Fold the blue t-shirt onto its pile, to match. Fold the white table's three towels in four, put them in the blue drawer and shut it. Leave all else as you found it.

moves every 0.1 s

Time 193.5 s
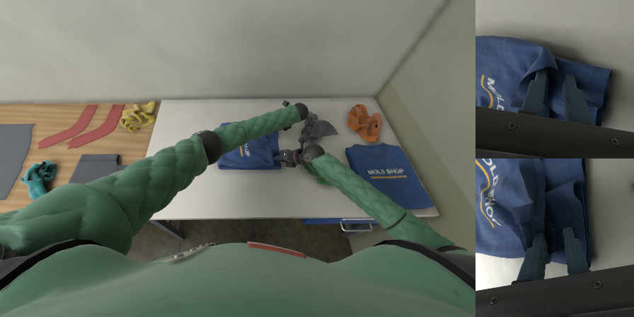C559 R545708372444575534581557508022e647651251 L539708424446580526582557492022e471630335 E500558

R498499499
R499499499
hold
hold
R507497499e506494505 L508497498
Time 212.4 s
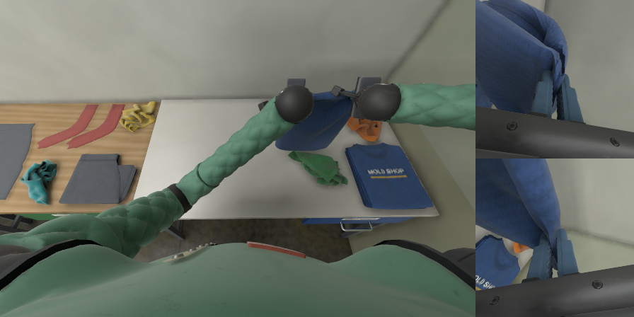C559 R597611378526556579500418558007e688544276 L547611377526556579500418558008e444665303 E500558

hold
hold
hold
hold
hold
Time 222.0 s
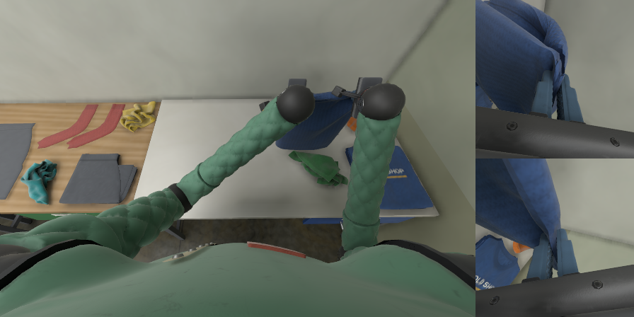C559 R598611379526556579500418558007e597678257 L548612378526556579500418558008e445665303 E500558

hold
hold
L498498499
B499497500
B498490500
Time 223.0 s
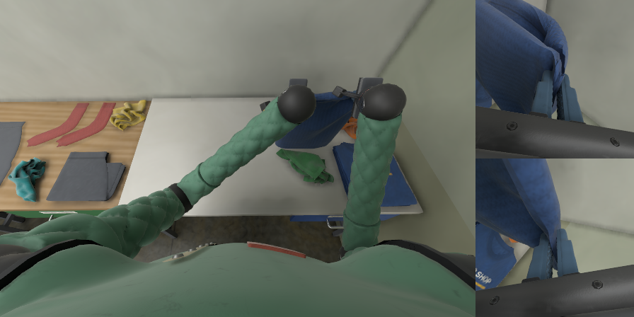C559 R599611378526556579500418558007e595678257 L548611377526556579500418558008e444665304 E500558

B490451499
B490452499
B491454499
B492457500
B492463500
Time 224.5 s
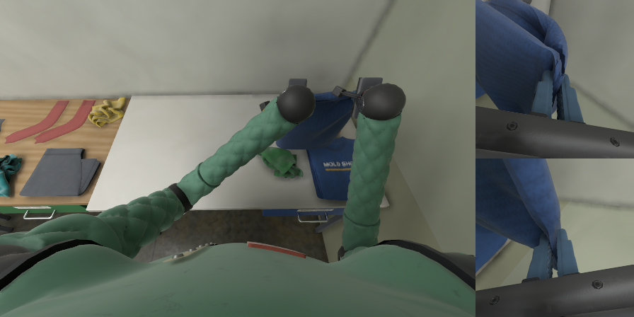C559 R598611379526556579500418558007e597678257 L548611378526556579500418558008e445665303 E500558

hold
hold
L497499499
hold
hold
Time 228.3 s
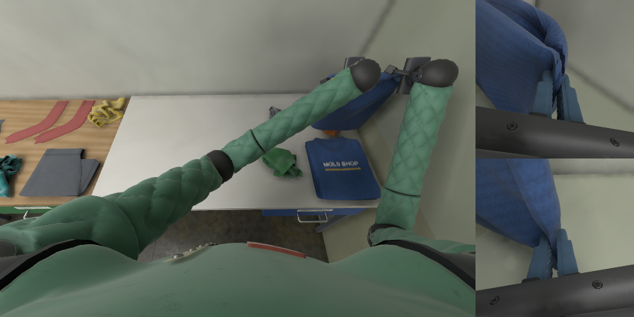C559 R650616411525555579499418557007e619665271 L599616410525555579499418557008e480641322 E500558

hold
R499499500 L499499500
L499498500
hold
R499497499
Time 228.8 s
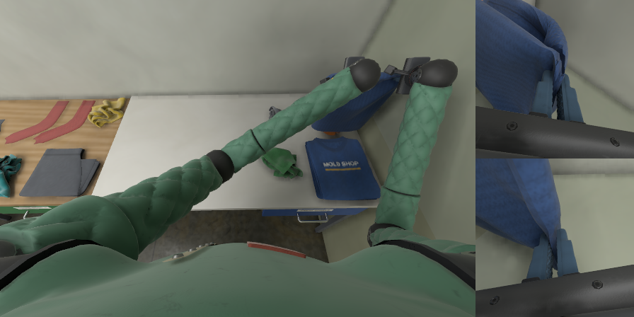C559 R650617411525555579500418557007e619665270 L600616411525555579499418557008e480641322 E500558

L498498499
hold
hold
hold
hold
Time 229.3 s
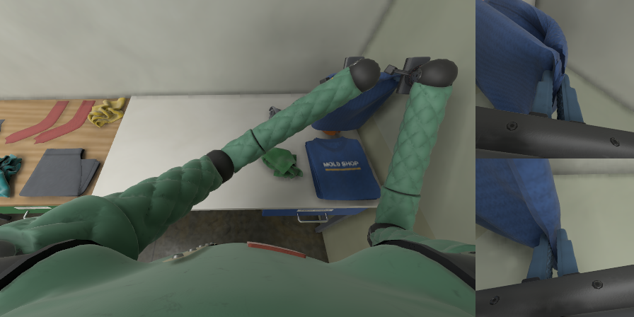C559 R650617411525555579500418557007e619665271 L600616411525555579499418557008e481641322 E500558

hold
hold
hold
hold
hold
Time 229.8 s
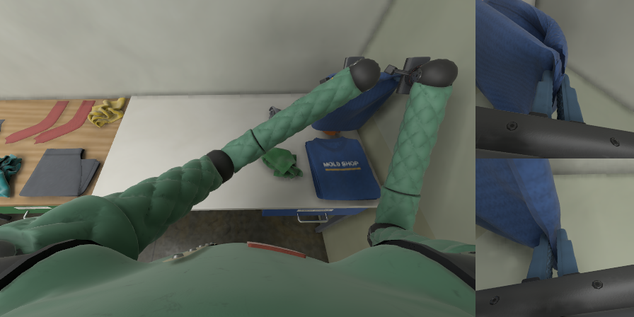C559 R650617411525555579500418557007e619665271 L600616411525555579499418557008e480641322 E500558

hold
hold
hold
hold
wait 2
R498503497 L499503497
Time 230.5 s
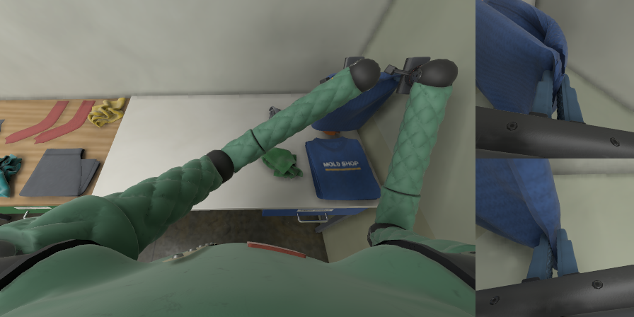C559 R650617411525555579500418557007e619665271 L600616411525555579499418557008e480641322 E500558

R498508496 L498509495
R498514493e492506493 L497516493
R498519491 L497520491
R497522489 L497522489e496507494
R498520488 L498521487
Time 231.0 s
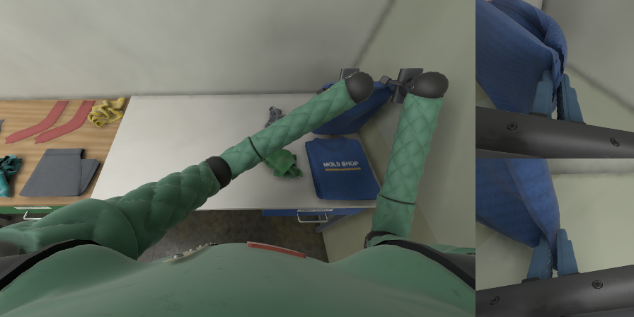C559 R650625408525555579500418557007e616669264 L599626408525555579499418557008e478645319 E500558

R498519486 L499520486500500500500
R499519484 L499520484
R500518483e493507483 L499517483
R500517482 L499518481
R499516481 L499516481e498507492
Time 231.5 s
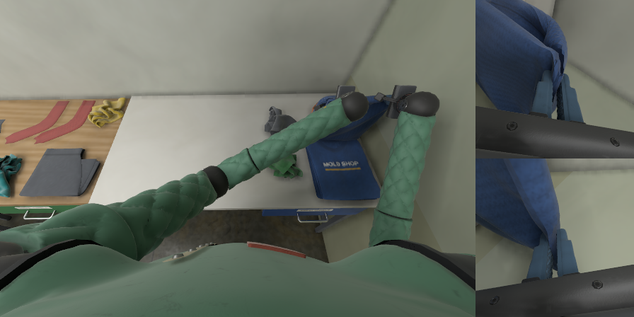C559 R650636400525555579499418557007e613673252 L599636400525555579500418557008e476652312 E500558

R499516481500501500500 L499516481
R499517481 L499517481500500500500
R499517481499500500500 L499517481499500500500
R499516481e497503482 L499516481499500500500e500507491
R500517480498500499500e495503482 L500517480499500500500e500506491
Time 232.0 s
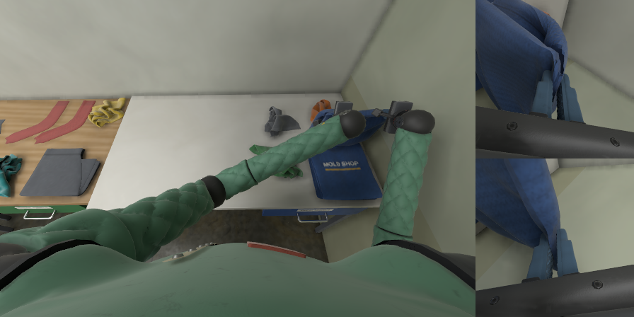C559 R650646391525556579500419558007e610675240 L600646391525556579500419558008e473657307 E500558

R500517480 L499518480498500500500e499506491
R499517480498500500500 L499517480e496503497
R499516481 L499516481499500500500e496502499
R499517480499500500500 L499517481498500500500e498505494
R499516480499500499500 L499516480e500507490
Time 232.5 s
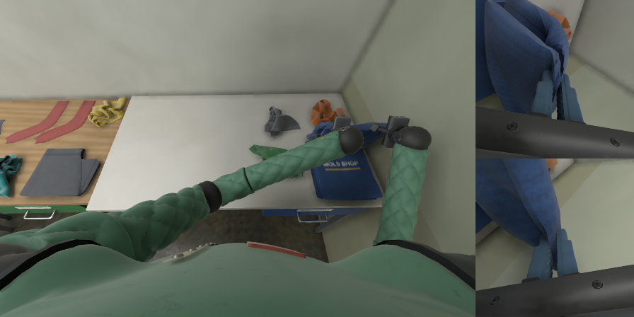C559 R650656381525559577500420561007e607677228 L600656381525559577500420561008e470661303 E500558

R499515480499500499500 L499516479499500500500e500507489
R500516480498500500500 L499516479499500500500e500507488
R500516481 L499516481e501506489
R499513484499500500500 L499513484499500500500e501505491
R498509488 L499509488e502503494
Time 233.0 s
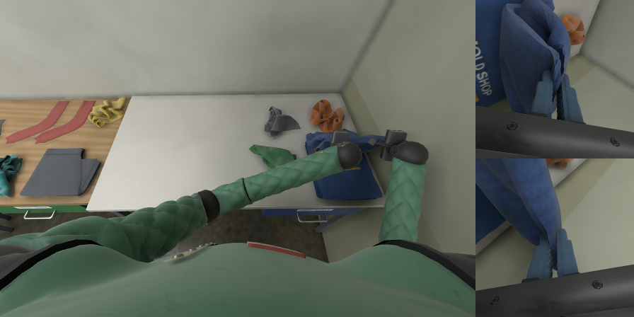C558 R651665372525560576500422562007e604677218 L600665372525560576500422562008e469665297 E500558

R499504493 L499504493499499499500e503501497
Le504499500
L499498499500500500500
hold
hold
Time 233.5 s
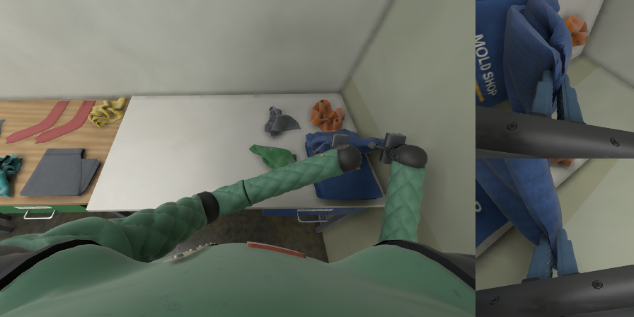C559 R651666371526561575500422563007e603677216 L600666370525561575500422563008e469665296 E500558

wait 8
R498497498
hold
R499498499
hold
R499499499 L498499498
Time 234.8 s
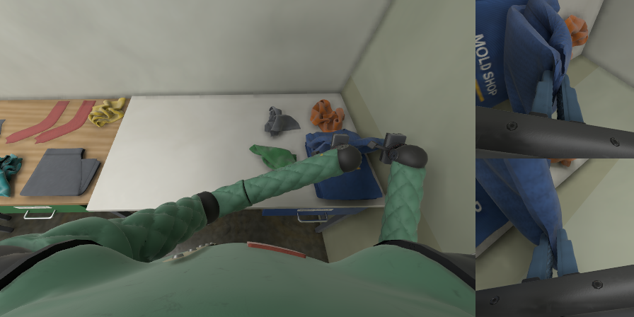C558 R651666371526561575500422563007e603677216 L600666370525561575500422563008e469665296 E500558

R499501495 L499501495e501498503
R499505491499500499500 L499505491e499497505
R500509485 L499509486499500500500e499500500
R500513482499499500500 L499513482498500499500e500504493
R500515480499499500500 L500515480e501506489
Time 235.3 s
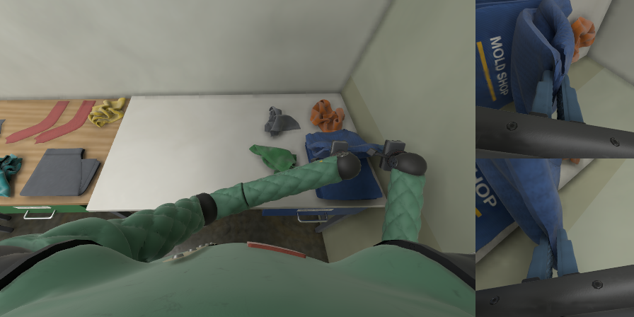C559 R651671365525562575500423564007e602676209 L600672364526562574500423564008e467666295 E500558

R500515480498500500500 L500515480499500500500e502505489
R499515481 L500515481e501504491
R499515482499500499500 L499516482499499500500e499501499
R499515482499499499500 L499516482498499499500e498501499
R500516481498500500500 L499515482e499503495
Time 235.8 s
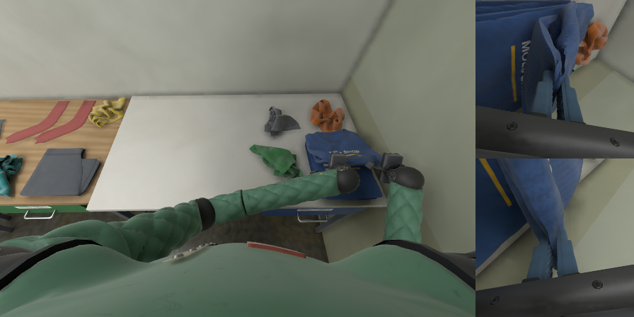C558 R651680355525564573499425566007e600675199 L601680355525564573499425566008e465669292 E500558

R500516481498500500500 L499516480499500500500
R499515481 L499515482499500500500
R500516481499500499500 L500516481498500500500e501504491
R500516481 L500516481e499500499
R499516482499500500500 L499516482499500500500e499500500
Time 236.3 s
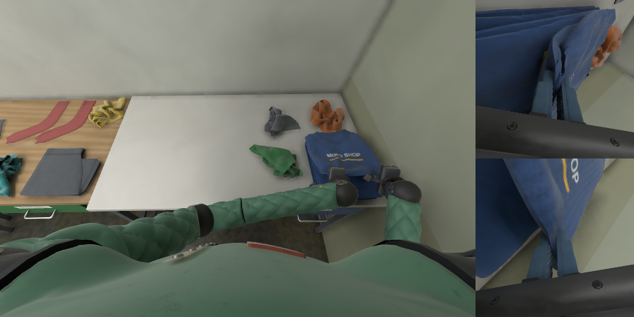C558 R651689346526565572499426567007e597673190 L601690346525565572499426567008e464671288 E500558

R499516482498500500500 L499516483498500500500e500502495
R500516482497500500500 L500517481497500500500e502503491
R500515481497500500500 L500515481497500500500e501500498
R500511484498500500500 L500512484e501499502
R500508488498500500500 L499508489498500500500
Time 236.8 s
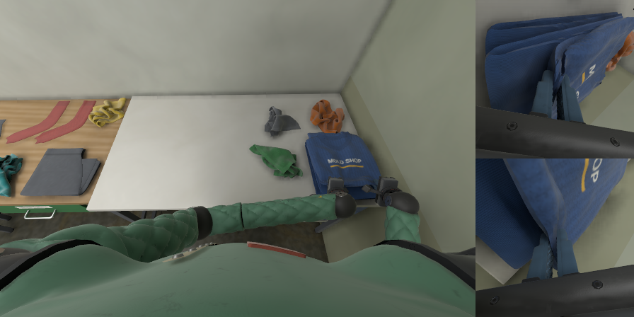C558 R652698338525568569500429570007e595670182 L601698338525568569499429570008e463672286 E500558

R500504494 L499504494
hold
R499498499
hold
hold
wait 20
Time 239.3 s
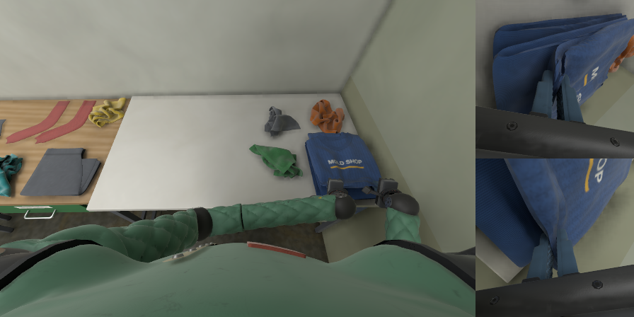C558 R652699337525569568500430571007e595669181 L601699337525569568499429571008e463673285 E500558

R499500497501500499500 L499499497
R499502495 L499501495501500500500
R498503492502500500500 L499503492502500499500
R498504491503500500500e494498493 L499504490503500499500
R498506490504500500500e493498492 L498504490504500500500
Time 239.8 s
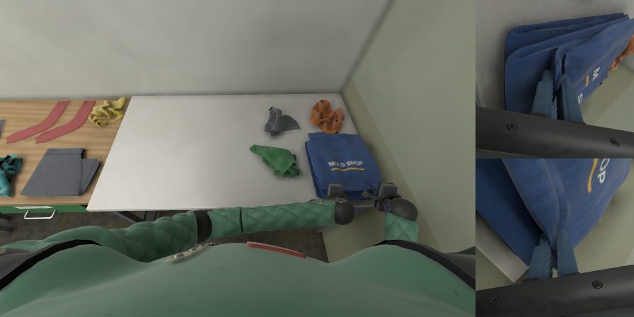C558 R652701334525566571500427568007e593669178 L601701334526566571499427569008e462673284 E500558

R498506491504500499500e495497491 L498504492504500500500
R498504492504500499500e497497492 L498503495e502502495
R498503494503500500500e498498495 L499500498501500500500e502501496
R499502496e500499498
Re502500501
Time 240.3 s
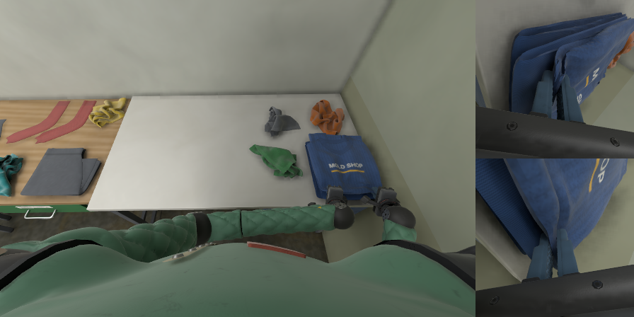C558 R652703332526562574500423564007e590667174 L602702333526564573499425566008e462674282 E500558

hold
L499499499
hold
R499498499500500500500
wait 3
R499498499
R499498499500500500500
hold
hold
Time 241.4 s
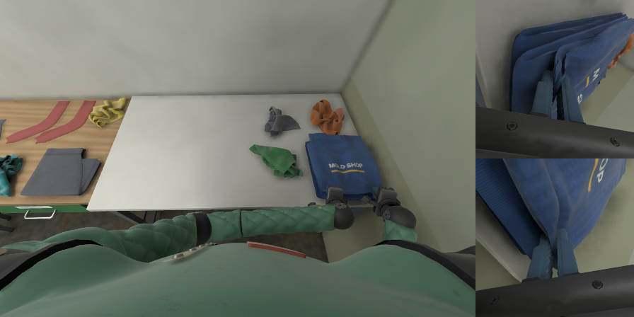C558 R652702332525561575500423563007e590667174 L601702333526564573499425566008e462674282 E500558

R499499499500500500506 L499498499500500500506
hold
hold
hold
hold
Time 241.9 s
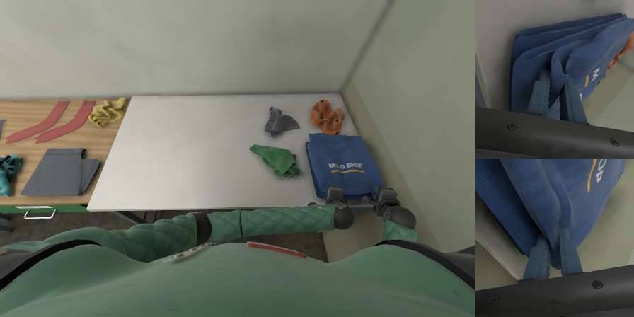C558 R652702332525561575500422563013e590667174 L601702333526564573500425566014e462674282 E500558

hold
hold
hold
L499499499
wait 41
R499499499499500500514 L499498499500500500514
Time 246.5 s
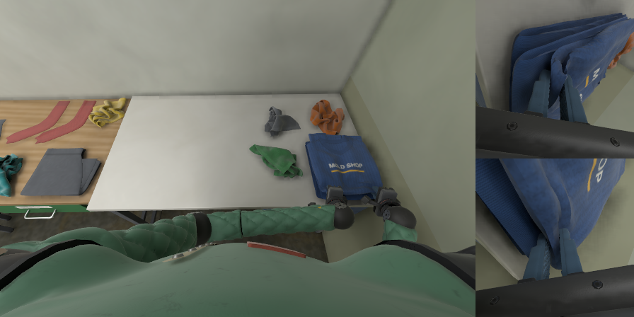C558 R652702332525561575500423563013e590667174 L601702333526564573500425566014e462674282 E500558

hold
hold
hold
hold
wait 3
R499504493499500499500
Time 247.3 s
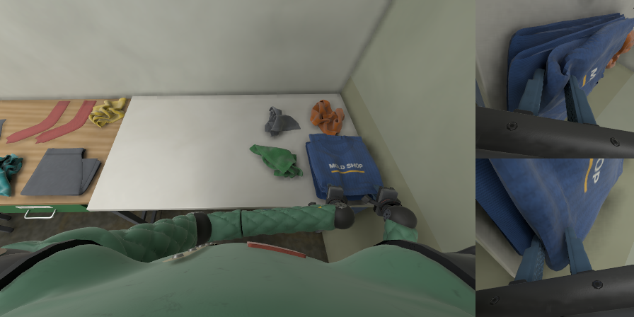C558 R652702332525561575500423563026e591667174 L602702333525564573500425566027e462674282 E500558

R499504489498500499500 L500501497
R500504489498500500503
hold
hold
hold
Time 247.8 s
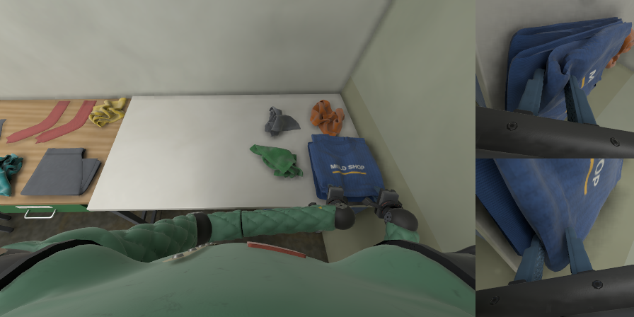C558 R652702330526561575500422563027e591666172 L602702333526564573500425566027e463674282 E500558

hold
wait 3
R499498495498500499505 L498494498500500500505
R499490494498500499503 L496486498499500500503
R499480493497500500500e506497498 L492476499498502501500
R498470494497500501500e508497500 L487470499496504503500e494502497
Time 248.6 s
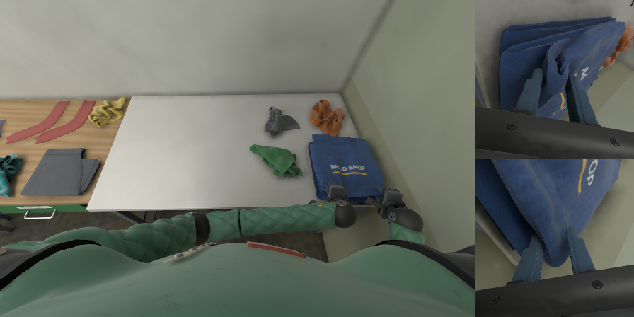C558 R651696328526563573500424565030e591665170 L599695332526565571502426567030e460674282 E500558

R495468495496500501500e508498502 L481470500493506505500e495506485
R494470495495501501503 L478473500490508506503e497508478
R493474496494501501500 L476477501489509507500e495504491
R493477497495501501504 L474479502489509508504e492499507
R493482498496501501500 L471482504491509509500e488496517
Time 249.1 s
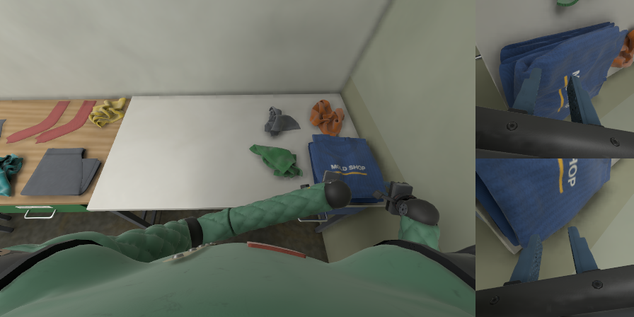C558 R649683326525570567502430572034e594665172 L588683333527580554521441578034e456677278 E500558

R494485498496501501500 L469485505493510509500e485495519
R493486499 L467487504494510510500e483494521
R493486499498500501500 L466488505495510510500e482493522
R493487498499500501503 L467489504496510510503e482492520
R495488498498500500500 L465489505496510510500e481492520
